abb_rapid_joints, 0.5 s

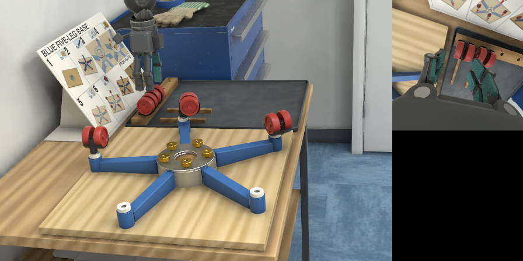R joints 116 39 41 77 -61 -64 -151, 891 -383 139, 3 1 -100, -11 -99 -1, 59. Torso joints 625. Base. Camera 481 1058 657, 18 -89 -42, -98 -15 -10
MoveAbsJ [116.0,38.7,40.7,76.8,-60.9,-63.6,-150.9], vmax, fine, tool0;
g_MoveTo 58.5;
Set_torso [624.6];
Set_base [0.0,0.0,0.0];

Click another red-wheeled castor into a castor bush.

MoveAbsJ [112.8,37.7,41.4,72.8,-61.0,-62.3,-153.7], vmax, fine, tool0;
